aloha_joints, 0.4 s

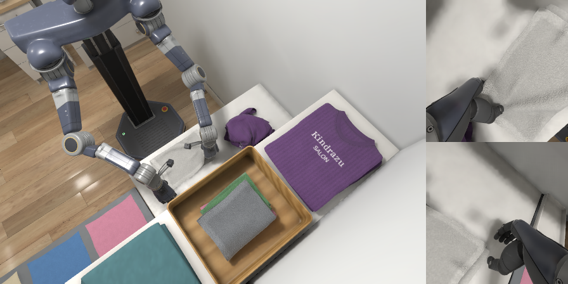R joints 16 65 -70 46 56 -69 24, 631 -117 86, -35 5 -94, 93 10 -34, 42, tips 16 20 124, 21 76 125, 4 78 125, -12 80 122, -28 82 109. L joints 11 53 -47 45 36 -88 8, 546 147 36, -60 13 -79, -77 16 61, 0, tips 17 -41 124, 22 -57 126, 4 -54 125, -12 -49 122, -28 -51 109. Torso joints 600. Base. Camera 959 -88 1286, -30 21 -93, 58 81 0
[0.191, 0.923, -0.822, 0.783, 0.625, -1.538, 0.143, 0.00, 0.017, -0.041, 0.124, 0.022, -0.057, 0.126, 0.004, -0.054, 0.125, -0.012, -0.049, 0.122, -0.028, -0.051, 0.109, 0.280, 1.137, -1.216, 0.805, 0.976, -1.201, 0.413, 0.44, 0.016, 0.020, 0.124, 0.021, 0.076, 0.125, 0.004, 0.078, 0.125, -0.012, 0.080, 0.122, -0.028, 0.082, 0.109, 0.600, 0.000, 0.000, 0.000]

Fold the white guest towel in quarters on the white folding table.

[0.186, 0.927, -0.821, 0.776, 0.626, -1.537, 0.143, 0.00, 0.016, -0.049, 0.121, 0.020, -0.050, 0.123, 0.004, -0.054, 0.124, -0.013, -0.054, 0.122, -0.028, -0.055, 0.109, 0.280, 1.137, -1.216, 0.803, 0.978, -1.202, 0.410, 0.52, 0.015, 0.014, 0.124, 0.021, 0.079, 0.126, 0.004, 0.079, 0.125, -0.012, 0.080, 0.122, -0.028, 0.082, 0.109, 0.600, 0.000, 0.000, 0.000]
